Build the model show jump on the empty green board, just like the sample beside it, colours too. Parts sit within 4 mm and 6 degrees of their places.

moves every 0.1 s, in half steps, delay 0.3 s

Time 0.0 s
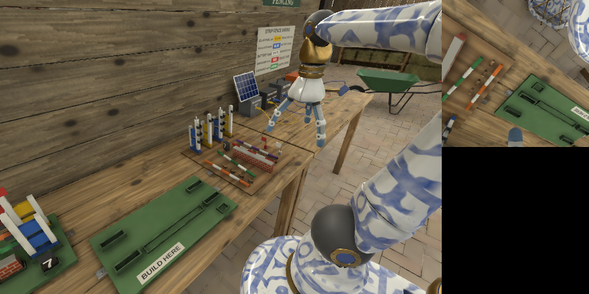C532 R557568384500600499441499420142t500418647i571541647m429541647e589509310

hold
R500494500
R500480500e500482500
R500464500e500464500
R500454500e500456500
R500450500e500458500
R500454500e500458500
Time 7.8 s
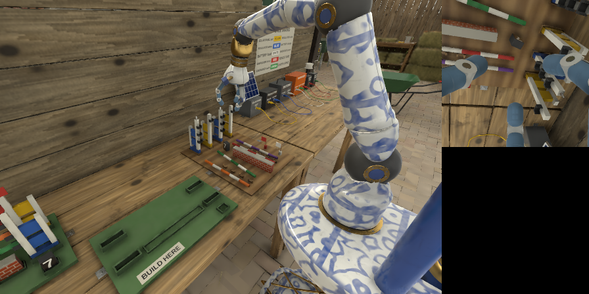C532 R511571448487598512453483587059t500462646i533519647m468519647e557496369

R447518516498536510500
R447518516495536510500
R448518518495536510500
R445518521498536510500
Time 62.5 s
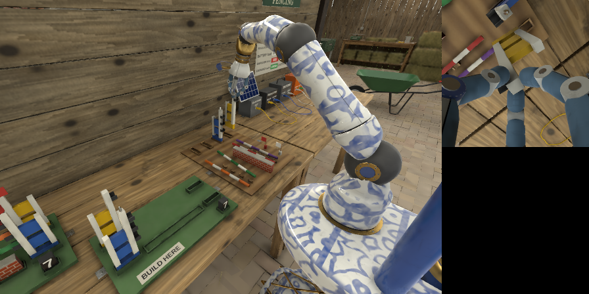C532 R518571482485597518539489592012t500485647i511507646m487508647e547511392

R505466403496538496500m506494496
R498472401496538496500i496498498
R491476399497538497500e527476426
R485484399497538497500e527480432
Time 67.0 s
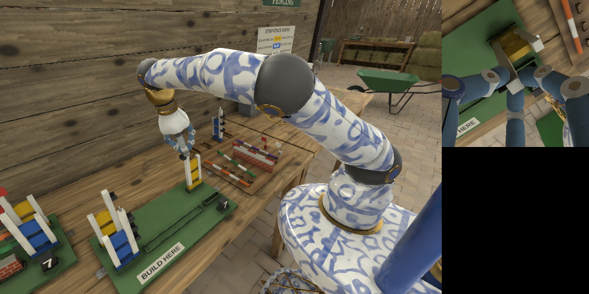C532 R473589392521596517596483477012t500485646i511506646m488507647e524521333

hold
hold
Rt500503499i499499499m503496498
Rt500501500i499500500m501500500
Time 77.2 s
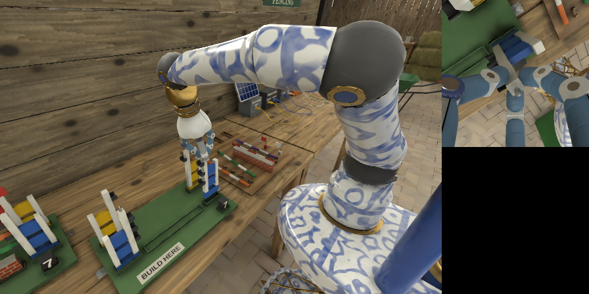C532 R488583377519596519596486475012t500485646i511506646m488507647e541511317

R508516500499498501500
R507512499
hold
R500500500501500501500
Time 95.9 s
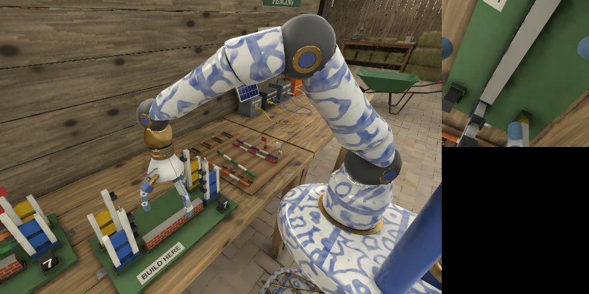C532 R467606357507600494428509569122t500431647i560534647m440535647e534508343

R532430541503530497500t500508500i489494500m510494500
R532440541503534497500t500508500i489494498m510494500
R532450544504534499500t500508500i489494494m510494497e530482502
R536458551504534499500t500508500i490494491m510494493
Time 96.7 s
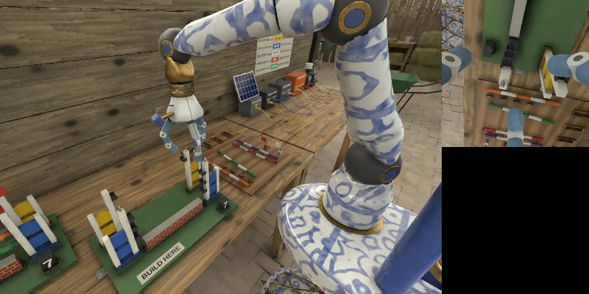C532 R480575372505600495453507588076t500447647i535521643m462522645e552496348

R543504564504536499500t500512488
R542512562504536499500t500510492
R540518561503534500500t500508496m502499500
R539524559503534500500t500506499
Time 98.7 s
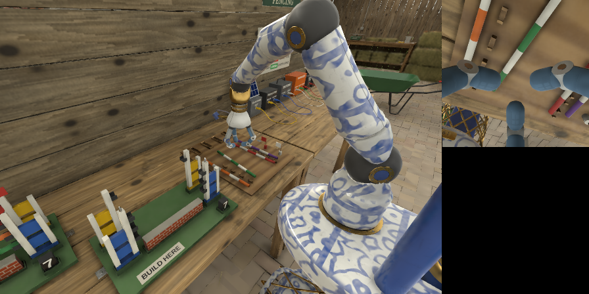C532 R519610430501600499576500565030t500477633i520511632m480512632e542503367

R501524501
hold
hold
hold
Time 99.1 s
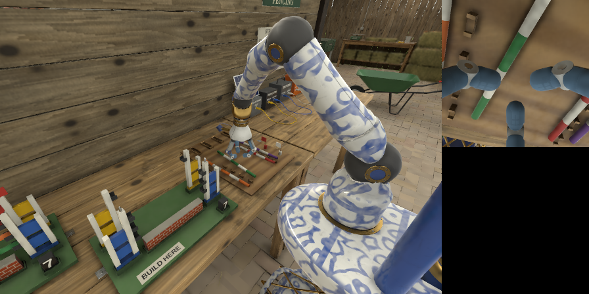C532 R521625434500600499579500562030t500477633i520511632m480512632e537510374

hold
hold
R499500499
hold
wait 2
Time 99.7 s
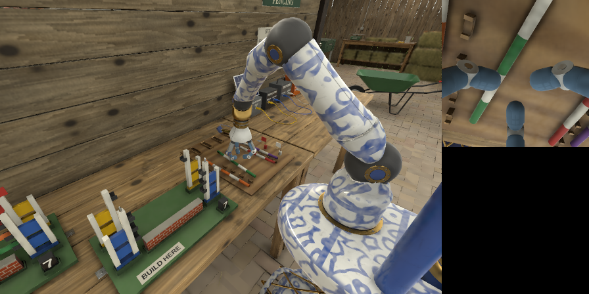C532 R521626434500600500579500562030t500477633i520511632m480512632e536510375

R497510500500498500500
R494520500
R494530503500498500500
R497534503500498500500
R499532499
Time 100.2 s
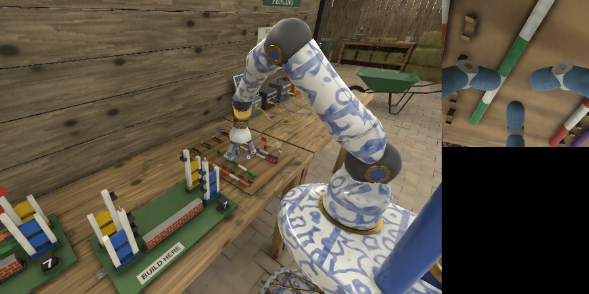C532 R521627434500600500578500562030t500477633i520511632m480512632e536511375

R500524500
R501514499
R500504500
hold
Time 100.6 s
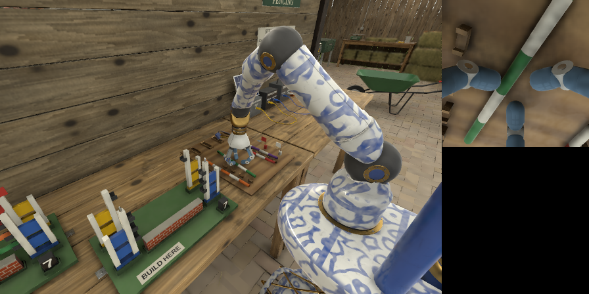C532 R520634434500600500578500563030t500477633i520511632m480512632e533514378

hold
Rt500503500i498499500m502499500
Rt500505500i496498500m504498500
hold
Rt500504500i496498500m504497500
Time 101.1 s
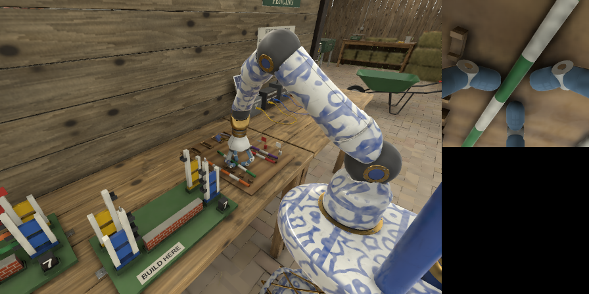C532 R520635434500600500578500563030t500477633i520511632m480512632e533515378

Rt500503500i496498500m504497500
Rt500503500i496498500m504497500
Rt500501500i496497500m504498500
Rt500499500i496497500m505497500
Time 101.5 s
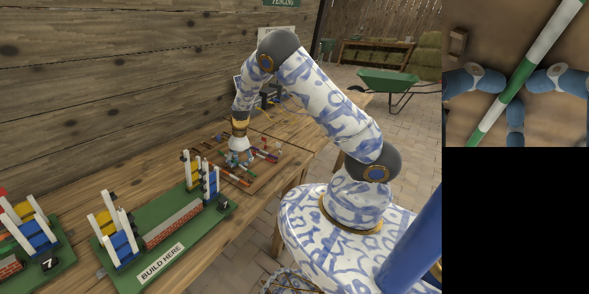C532 R520635434500600500578500563020t500482633i516509632m484509633e533515378

Ri496497500
Ri496497500m505497500
Ri495497500m505497500
Ri495497499m505497499
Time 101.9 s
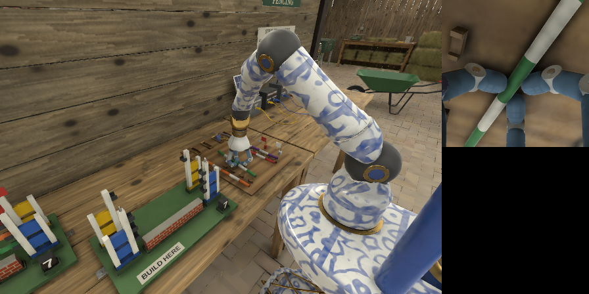C532 R520635434500600500578500563014t500482633i512507633m489507633e533515378

Ri495497499m505496499
Rt500503498i499498498m501498498
Rt500505497i497497497m503497496
Rt500506497i496497496m504497496
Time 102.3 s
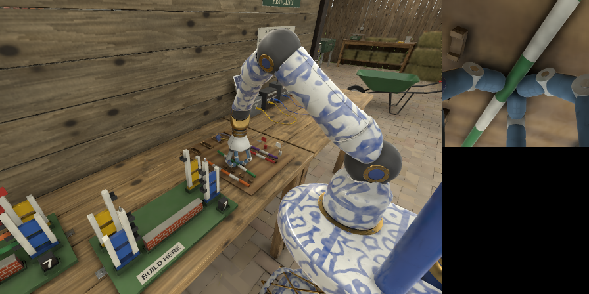C532 R520635434500600500578500563009t500481633i508506633m493505634e533515378

hold
hold
R500482500
R500462500
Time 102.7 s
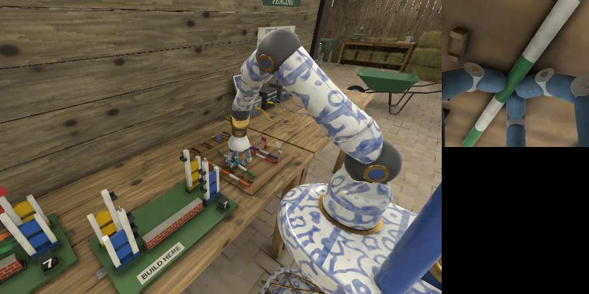C532 R520635434500600500578500563007t500481633i507505633m493505633e533515378

R500448492500498500500e514476471
R501438483500496500500
R500424467500486500500
R499416455500476500500
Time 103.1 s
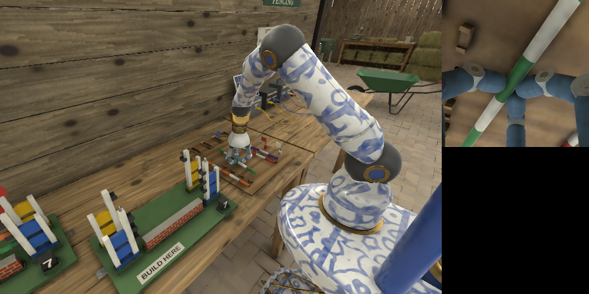C532 R520630434500600500578500563007t500482633i507505633m493505633e534513377

R496420446499468499500
R493426446500464497500
R491430446500464497500
R487430441499464499500
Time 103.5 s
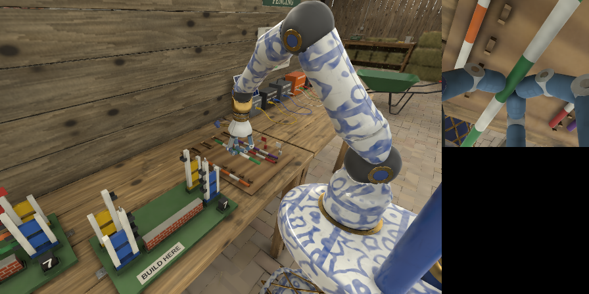C532 R519613426499600500569500573007t500482633i507505633m493505633e542504367

R484434439499462499500
R482438437499462499500
R478440436499464499500
R474444434500464500500
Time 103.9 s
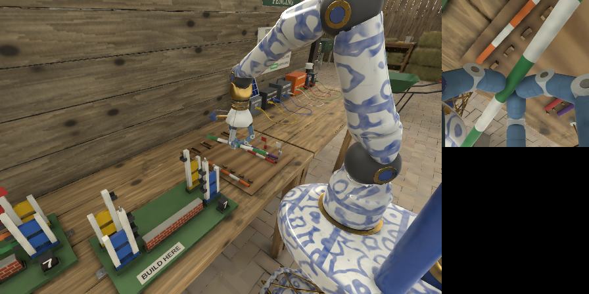C532 R517598414500600500546500589007t500482633i507505633m493505633e556495358

R470450432500464500500
R466454431499464499500t500505497i497496497
R463462428499464499500
R459472426497462500500
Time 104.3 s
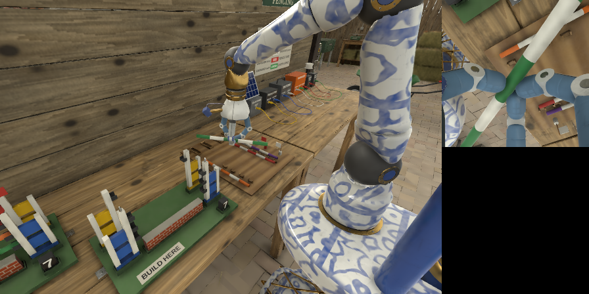C532 R511586400500600501519499598007t500482633i507505633m493505633e569490354

R457484425497462500500
R453496426500464500500
R450508426500464500500
R452522430497464500500
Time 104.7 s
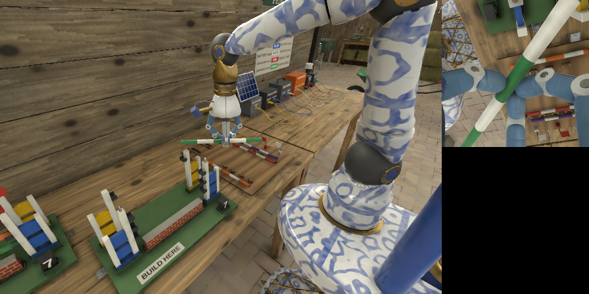C532 R503578384501600500491500600007t500482633i507505633m493505633e572489352

R453536435499464501500
R455546440499464501500e453516470
R460554445499464501500
R461564449500464500500
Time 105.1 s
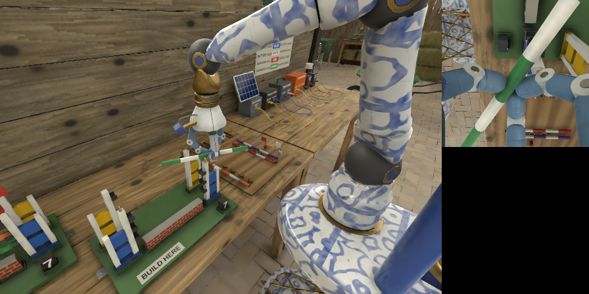C532 R492581369501600500464500593007t500482633i507505633m493505633e566491348

R463572455500464500500
R465576459499466501500
R467578468499474501500
R468574478499484501500
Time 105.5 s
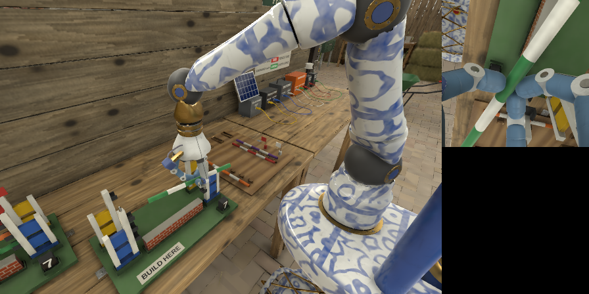C532 R482594357502600501440500580007t500482633i507505633m493505633e555495342

R470554495
R476528509
R488510511
hold
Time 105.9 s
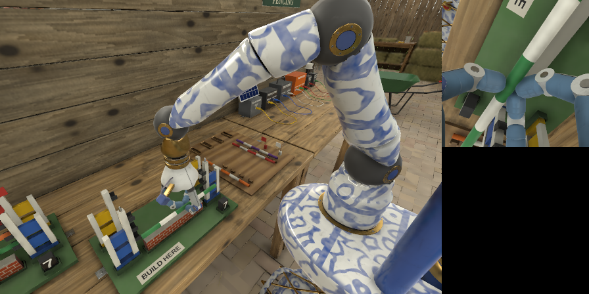C532 R475610351502600501427501568007t500482633i507505633m493505633e542503339

hold
R496500507500498503500
R488502514497496503500
R487502515497504503500
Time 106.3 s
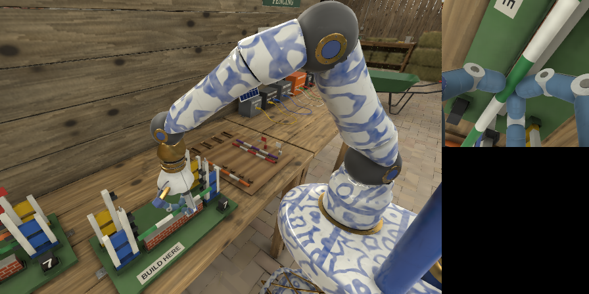C532 R473613352501600500427501569007t500482633i507505633m493505633e538505339

R488502511499512501500
R491500503500510500500t500506496m503497498
R492498500
R488498505500494500500
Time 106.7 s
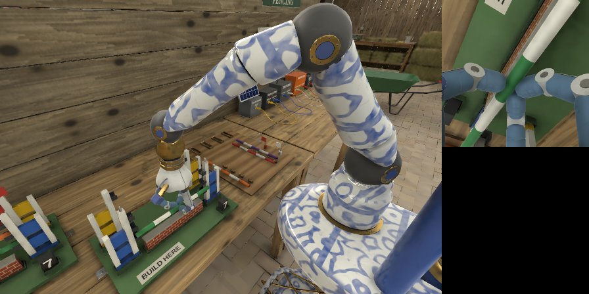C532 R470613355499600499428500570007t500482633i507505633m493505633e537506340

R485500511500486500500
R491506511
R500510506
R501510501
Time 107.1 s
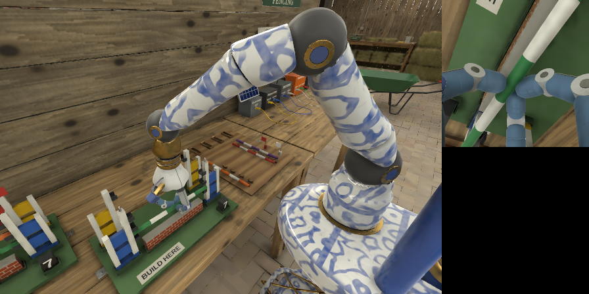C532 R468613356500600499428500569007t500482633i507505633m493505633e536507341

R501510501
R501510501
R500508500
hold
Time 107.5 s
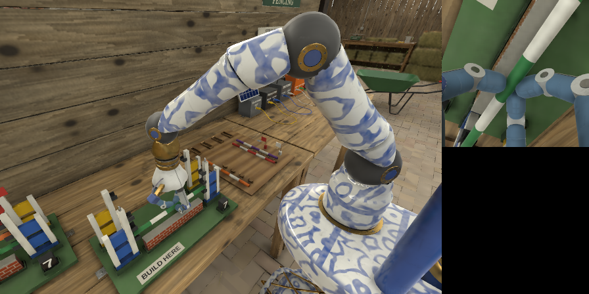C532 R467615357500600499426501567007t500482633i507505633m493505633e534508342

hold
hold
Ri498495498
hold
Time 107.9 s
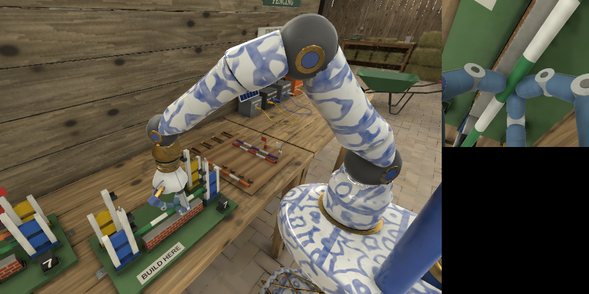C532 R467617357500600499426500567007t500482633i507505633m493505633e533509342

hold
hold
Rt500504498i496497496m504497496
Rt500502499i500500498m499499498
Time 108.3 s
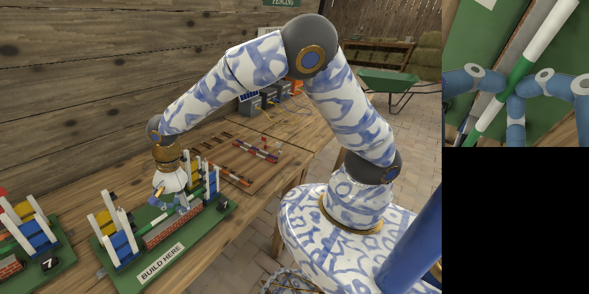C532 R467617357500600499426500567007t500482633i507505633m493505633e533509342

Rt500498500i508504499m492504499
Rt500495500i512506500m487506500
Rt500495501i513506501m487506501
Rt500497500
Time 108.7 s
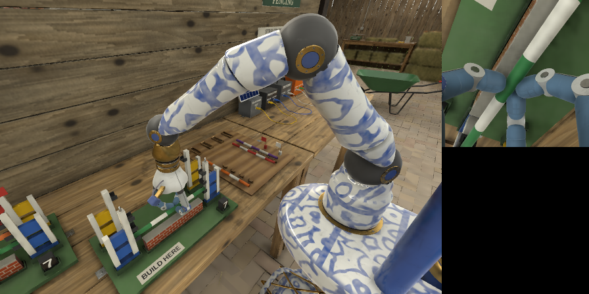C532 R467617357500600499426500567008t500482633i507506632m493505632e533509342

Ri504502501m497502501
Ri501500500
R500496500
R501480501
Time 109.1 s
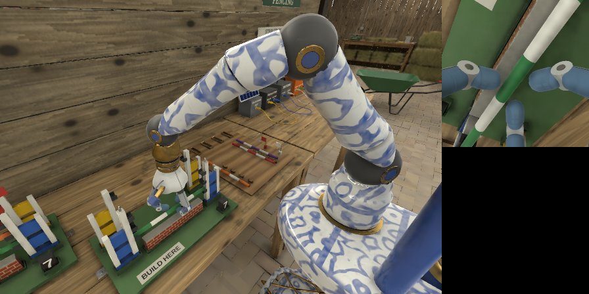C532 R467617357500600499426500567030t500477633i520512633m480511633e533509342

R503460503500498500500
R507438507500494500500
R511426515500488500500
R519420526500478500500
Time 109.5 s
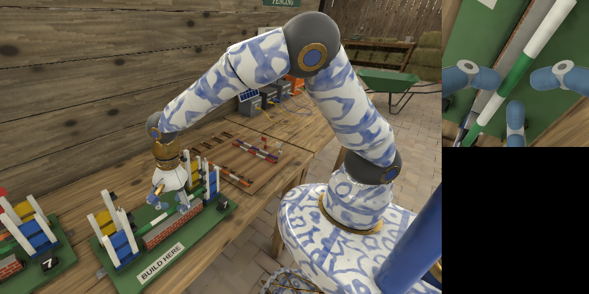C532 R467614357500600499426500567030t500477633i520511633m480512633e534508342

R524424535500468500500
R530432541501464499500
R531438545501464499500
R534444548501464499500
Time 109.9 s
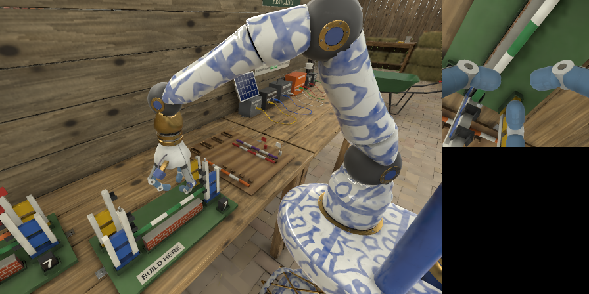C532 R471598361499600499418500557030t500477633i520511633m480512633e542502345

R536450554501464499500
R539460559500464500500
R540470564500464500500
R541484565501464499500
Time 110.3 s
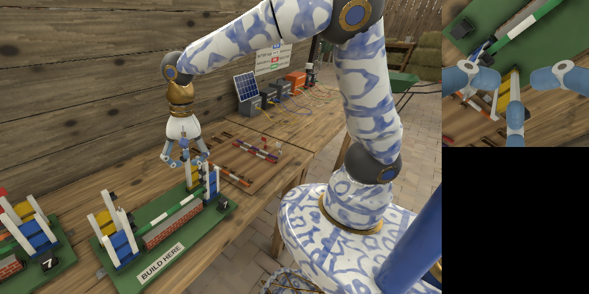C532 R478584371500600499405500532030t500477633i520511633m480512633e551496350

R541500568503464500500
R539516568503464500500e508498512
R536530565501464499500
R529544560501464499500
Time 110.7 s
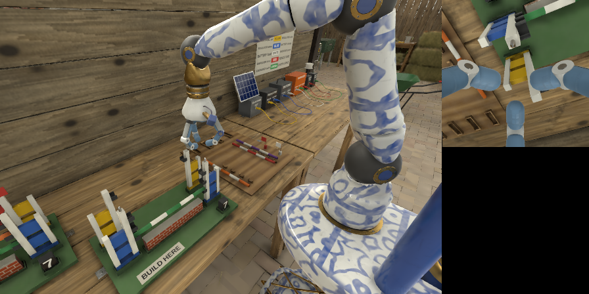C532 R487579385499600499400499505030t500477633i520511633m480512633e558493355

R526552558501464499500
R524558552501464499500
R521562546501464501500
R518564543501464501500
